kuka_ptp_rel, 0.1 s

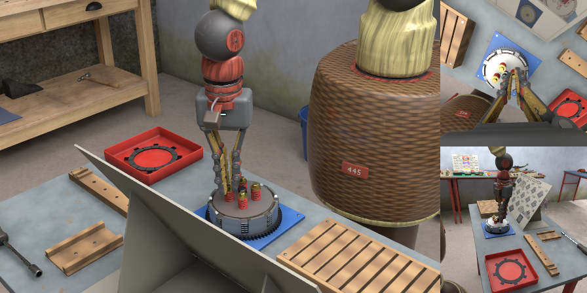R joints 17 13 38 101 1 30 138, 488 -135 93, -2 2 -100, 40 -92 -2, 6. Torso joints 272. Camera 1154 331 620, -71 -51 -49, -57 82 -3

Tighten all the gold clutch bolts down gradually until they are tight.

GRIP(0.1)
